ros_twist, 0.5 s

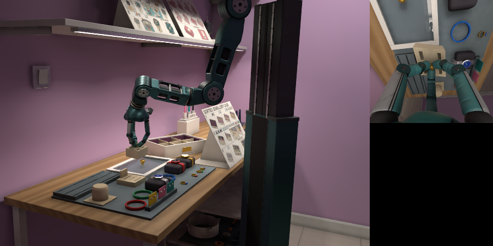R 436 -106 157, 0 0 -100, -14 99 0, 6, tips 0 -11 151, 10 6 152, -9 5 152. Base. Camera 783 1263 489, -37 -91 -17, -93 37 2

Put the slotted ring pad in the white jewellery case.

twist: {linear: {x: -0.161, y: -0.175, z: 0.000}, angular: {x: 0.01, y: -0.01, z: -0.19}}
gripper: {position: 0.000}
thumb: {thumb_x: 0.000, thumb_y: 0.000, thumb_z: 0.000}
index: {index_x: 0.000, index_y: 0.000, index_z: 0.000}
middle: {middle_x: 0.000, middle_y: 0.000, middle_z: 0.000}
cmd_vel: {linear: {x: 0.000, y: 0.000}, angular: {z: 0.000}}
